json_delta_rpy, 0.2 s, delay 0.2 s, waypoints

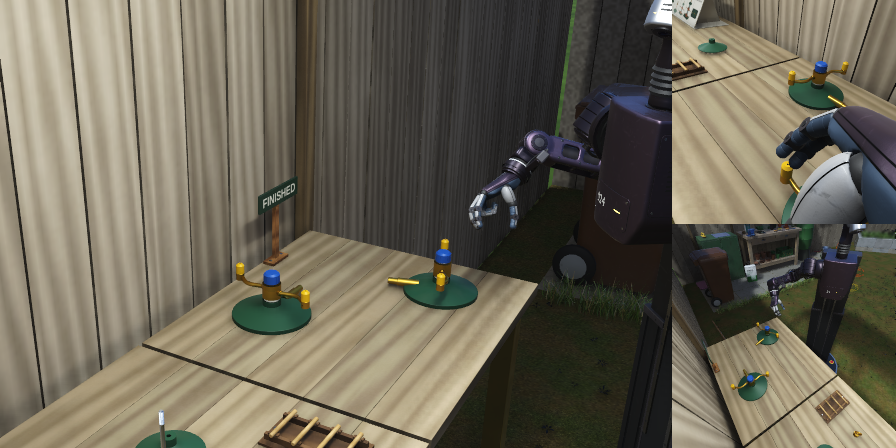R 211 -301 201, 5 57 -82, 100 -9 0, 60, tips 12 3 104, 20 75 105, 5 76 105, -9 34 55, -18 34 49. Base. Camera 780 1234 849, -14 -91 -38, -99 13 3

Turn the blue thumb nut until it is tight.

{"done": true}
